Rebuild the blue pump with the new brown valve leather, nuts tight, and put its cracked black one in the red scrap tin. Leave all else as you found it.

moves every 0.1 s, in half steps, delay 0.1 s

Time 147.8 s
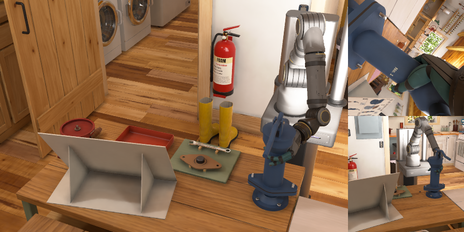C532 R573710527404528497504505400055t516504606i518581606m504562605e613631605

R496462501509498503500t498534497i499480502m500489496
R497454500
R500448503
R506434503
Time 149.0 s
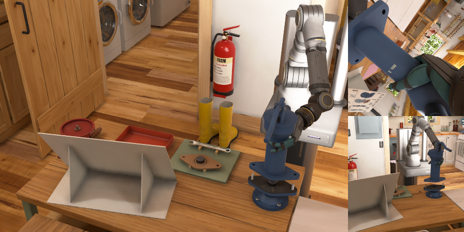C532 R572695527403525497505510401055t523505606i520582606m504562605e614627615

R501488504
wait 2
R493488482501490496500
R483488461503480494500
R469488431503466494500
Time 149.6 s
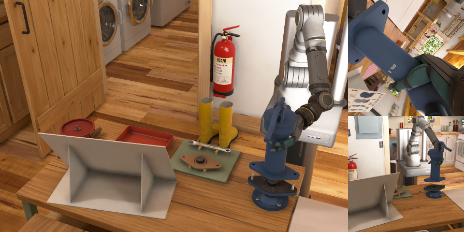C532 R572695526403524495507510401055t524505606i520582606m504562605e614628614

R459490410503456494500
R455490397501450496500
R452490392501448496500
R451498393503448494500
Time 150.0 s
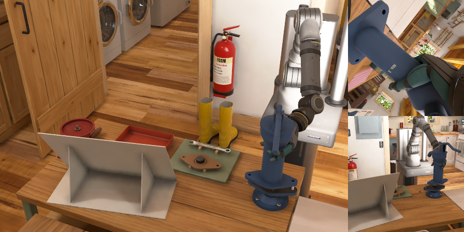C532 R567695511406525475528511405055t524505606i520583606m504562605e610630608

R449508397503448494500
R452526406504452496500e410550449
R455542414504456496500e396564449
R462558430503462494500e396570455
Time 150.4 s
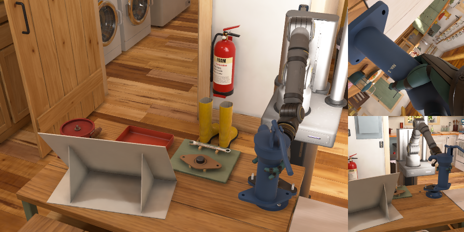C532 R561698495415525454550512414055t524505606i520583606m504562605e602634601

R471568444500470494500
R483576466500480494500
R493578482
R500570494501494496500
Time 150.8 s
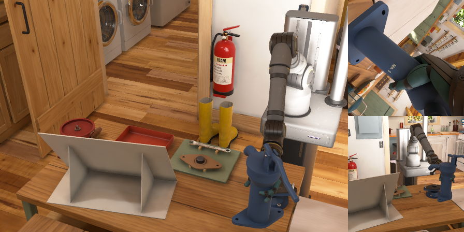C532 R556710484424526441564512424055t524505606i520583606m504562605e589645594

R504558501
R504542504
R504528504
R504516504
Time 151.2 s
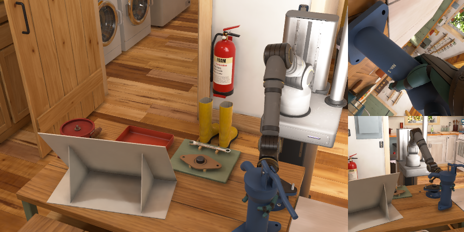C532 R555722483425526439565512425055t524505606i520583606m504562605e585652589

R504508504
R503502506504500496500
hold
hold
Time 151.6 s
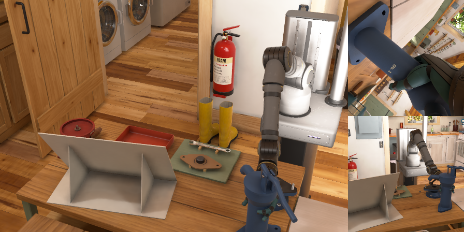C532 R555725483426525438566511425055t523505606i519583606m503562605e584654588

hold
Rt495532497
hold
R501508501t496524499i499484502m501491497
Rt499508500i500495501m500497499
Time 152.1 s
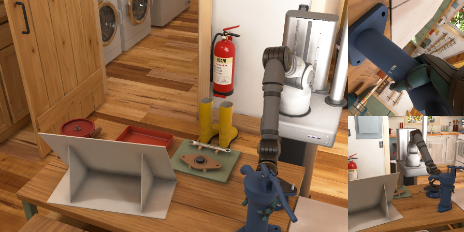C532 R555725483426527439566510425055t522506606i518583606m503562605e584654588

Rt500499500i500501500m500501500
R500506503503498500500i500502500m500502500
R500506503t500499501i500502500m500502500
Rt500500501i501500500m500503500
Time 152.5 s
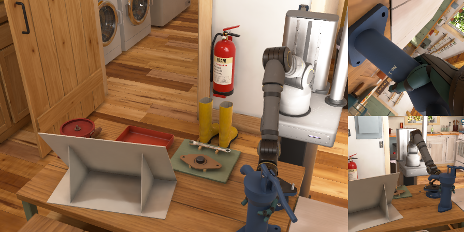C532 R556726483426527438566511426064t521500605i517587605m503564606e584655588

Rt499497500i501499500m500507500
Rt496495499i501500500m500516500
Rt493495498m501520500
Rt492495498m501518499
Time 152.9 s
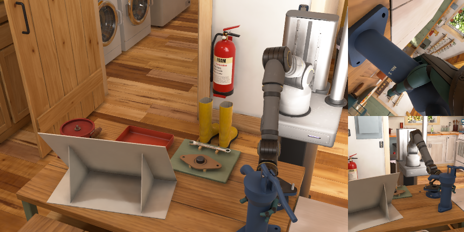C532 R556726483426527438566511426080t517492604i518588605m503579606e584655588

Rt492496498i500501500
Rt496497499
Rt500499500m500502500
Rt502501501i500501500
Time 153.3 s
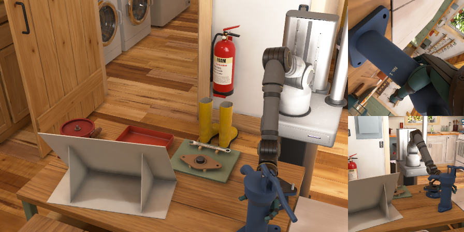C532 R556726483426528438566511426081t511488602i518589604m504589605e584655588

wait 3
Ri500499500
hold
hold
R509496511
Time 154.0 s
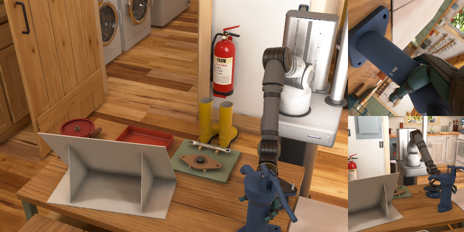C532 R556726483426528438566511426081t513489603i518589604m504590605e584655588

R521494521i501501500
R540488536
R556484549500502497500
R562482560501506487500
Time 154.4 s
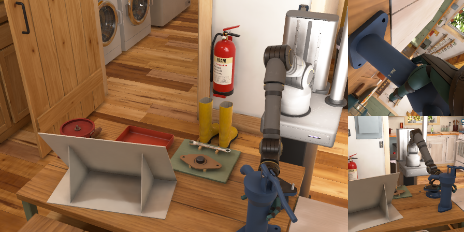C532 R558726485426528438566511426081t513489603i518588605m504590605e585653589

R560484570507512473500i499501500e526442545
R545490577512520448500e515442556
R531498580519528426500t500507501i499497501m500497500e505446566
R519500580523536408500t500513501i500492501m500491500
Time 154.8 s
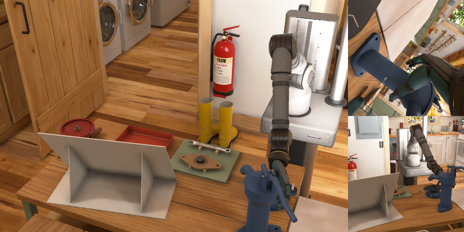C532 R568724497428541444562504422081t513489603i518589604m504590605e589642597

R517502580524542398500t500516501i500486501m500488500
R514502580526548394500t500513500i500488500m500488500
R515504582528552394500t500510500i500490500m500488500
R517506583530558398500i500496500m500489500
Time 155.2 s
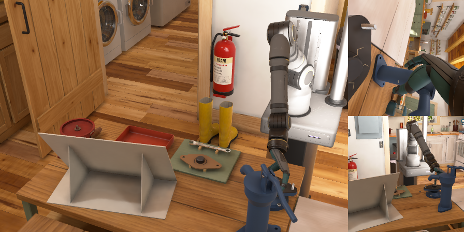C532 R570725508446575463545489412060t513505604i517576605m504578605e588638605

R522510583531562405500i500495500m500495500
R525508575530562420500i500496500m500496500
R526508562529556436500t500501500i501500500m500499500
R519504544521540459500t500507500i500498500m500497500
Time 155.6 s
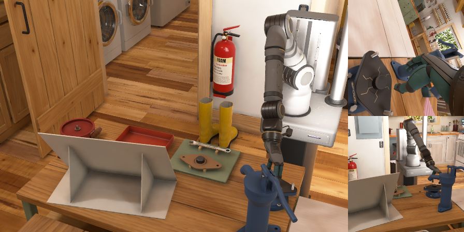C532 R575728523486599491506492401046t513510604i517569605m504569605e590633613

R512502525512524476500t500501500m500499500
Rt500505500i500495500m500498500
Rt500497500i500499500m500501500
R500500500501502499500
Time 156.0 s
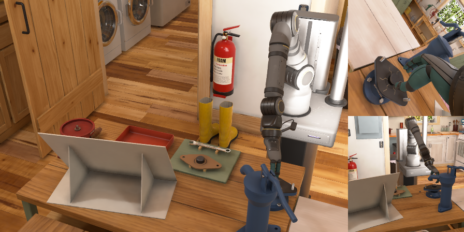C532 R577728528500600499491499400041t513514605i518567606m504567605e593632613

Rm500501500
hold
hold
R497512500
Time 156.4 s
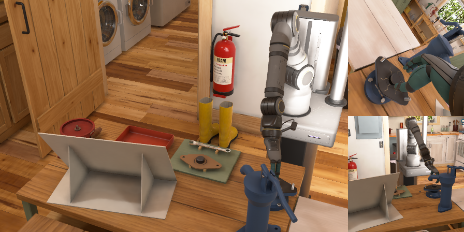C532 R577728528500600500491500400044t513511605i518568605m504568605e593632613

R500526500
R500538500
R500542500
R500538500
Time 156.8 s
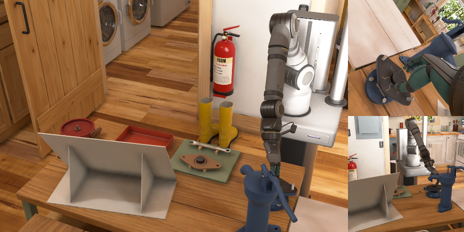C532 R577733528500600500491500400044t513511605i518568605m504568605e591634611

R500532500
hold
R499512501
hold
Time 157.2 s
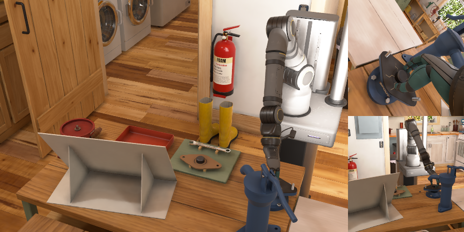C532 R577737527500600500491500400044t513511605i518568605m504568605e589635609

Rt500503500i500497500m500497500
Rt500509500i500491500m500492500
Rt500512500i500488500m500488500
Rt500512500i500487500m500488500
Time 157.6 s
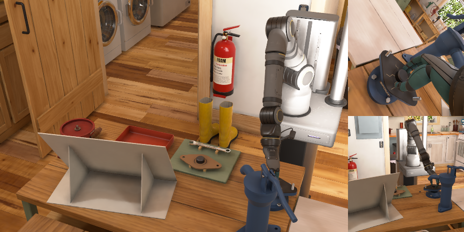C532 R577737528500600500491500400031t513518605i518561606m504561605e588636609

Rt500505500i500499500m500495500
Rt501505498i500495498m500501499
Rt501513496i499491497m500500498
Rt501515495i499489496m500499498
Rt501514496i499490497m500498499
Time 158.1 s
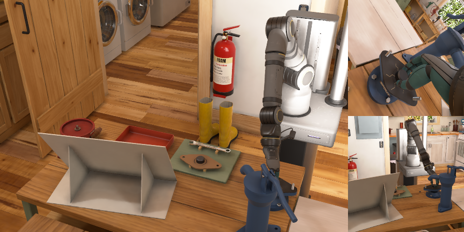C532 R577737528500600500491500400026t512520604i518559605m504558604e588636609

Rt502516496i500487497m500495499
Ri500486497
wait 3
R499492499
R499486499
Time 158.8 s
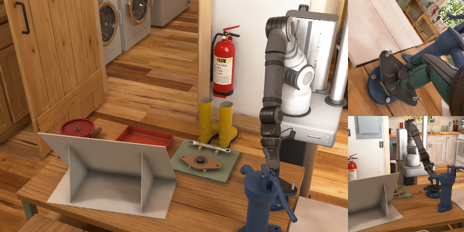C532 R577737528500600500491500400025t512520604i518559605m503557605e588636609

R499476499
R500470500t502517495
R500464500
R500458500t502518495i499486496
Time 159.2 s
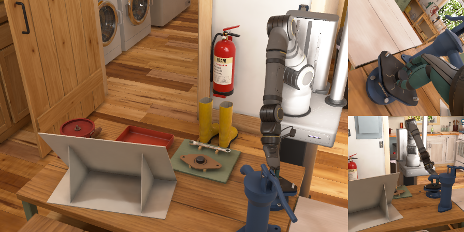C532 R577734528500600500491500400025t512520604i518558606m503557605e590634611

R500454500
R499454504
R492458526500504500500
R481466551500508500500
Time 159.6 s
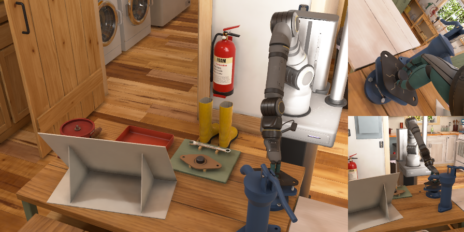C532 R577728528500600500491500400025t512520604i518559606m503557605e593632613

R463472575500514500500
R442476588500518500500
R413482589501520499500
R394490583501522499500
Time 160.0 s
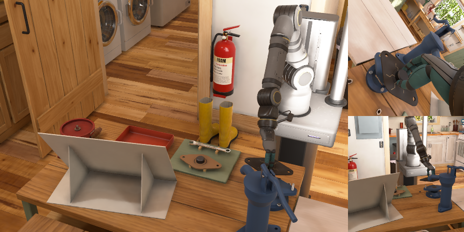C532 R573723536500600499485499401025t512520604i518559606m503557605e596629621

R378494576501522499500
R374498569500522500500
R385498561500518500500
R403500551500516500500
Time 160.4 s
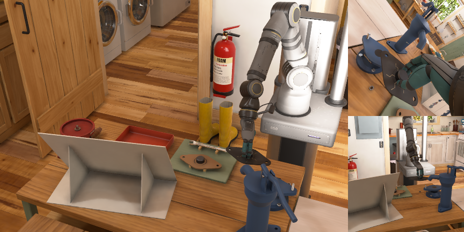C532 R554722549500600500473500404025t512520604i518559606m503557605e593629627

R433500535
R461500520
hold
R493498502501502501500
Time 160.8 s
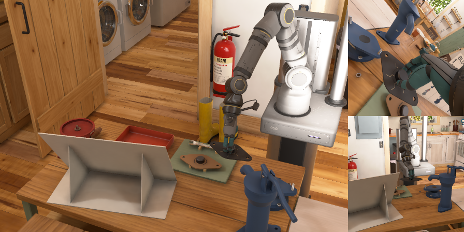C532 R543722554500600500468500405025t512520604i518559606m503557605e590630629

hold
hold
hold
R500500500
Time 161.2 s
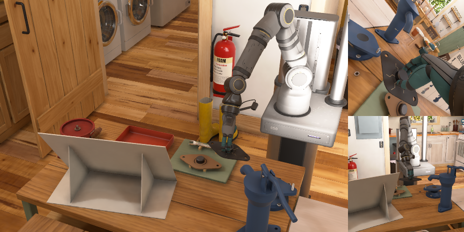C532 R543722555500600500467500406025t512520604i518559606m503557605e590630628

B500499500
B500491499
Rt503518495 B501475499
B501459500
B502450500
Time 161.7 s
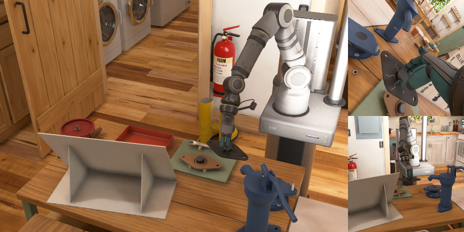C532 R538722557499600500467500406025t513520604i518559606m503557605e582630632

B502449499
B501455499
B500469500
B500486500
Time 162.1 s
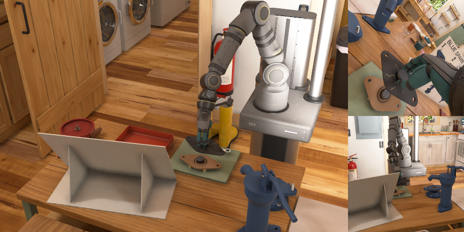C532 R520722564500600500467500406025t513520604i518559606m503557605e568630637

hold
hold
hold
hold
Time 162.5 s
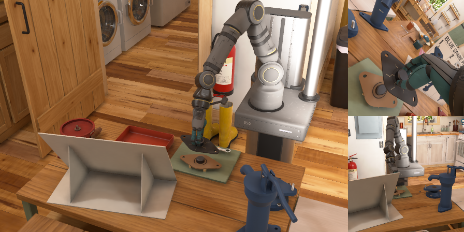C532 R517722565500600500467500406025t513520604i518559606m503557605e565630639

hold
hold
R472504517500498500500
R442510536500494500500
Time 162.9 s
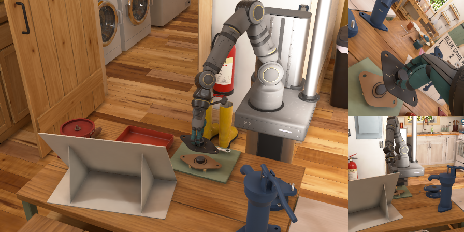C532 R517722565500600500467500406025t513520604i518559606m503557605e565630639

R405518561500490500500
R382524578500488500500
R370530594500488500500
R368536603500490500500
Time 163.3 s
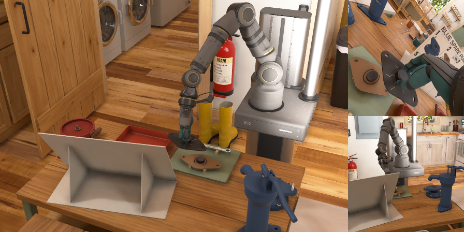C532 R503725573500600500471500404025t513520604i518559606m503557605e558633642

R368538609500492500500
R370540611
R371540612500500500500
R375542610500504500500
